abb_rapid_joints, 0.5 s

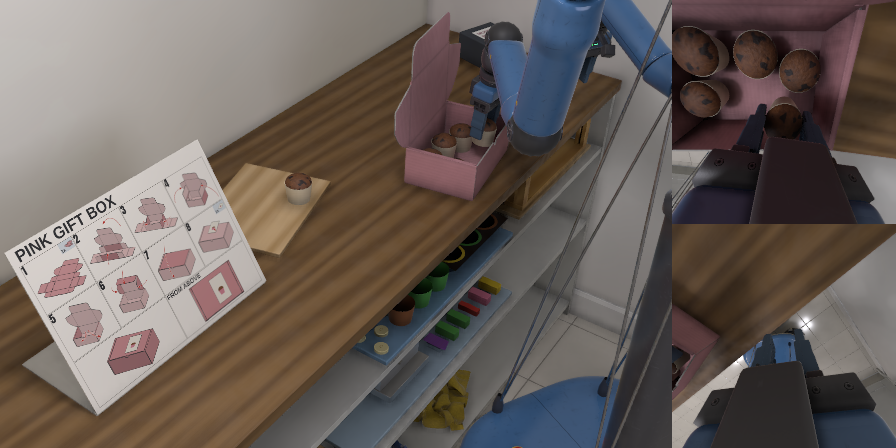R joints -1 6 108 0 -105 3, 496 -207 144, 16 0 -99, -4 -100 0, 30. L joints -24 10 93 -5 -99 50, 480 58 83, 9 5 -99, 45 -89 0, 49. Torso joints 798. Base. Camera -952 1143 1105, 72 -36 -59, -44 -90 0
T_ROB_R: MoveAbsJ [-1.4,6.3,108.3,-0.4,-105.4,3.4], vmax, fine, tool0;
T_ROB_R: g_MoveTo 29.9;
T_ROB_L: MoveAbsJ [-24.0,9.6,93.1,-4.8,-98.9,49.6], vmax, fine, tool0;
T_ROB_L: g_MoveTo 48.8;
Set_torso [798.4];
Set_base [0.0,0.0,0.0];

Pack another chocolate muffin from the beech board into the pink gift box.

T_ROB_L: MoveAbsJ [-23.9,9.3,86.0,-4.7,-91.4,50.2], vmax, fine, tool0;
T_ROB_L: g_MoveTo 63.8;
Set_base [0.1,-0.1,0.0];
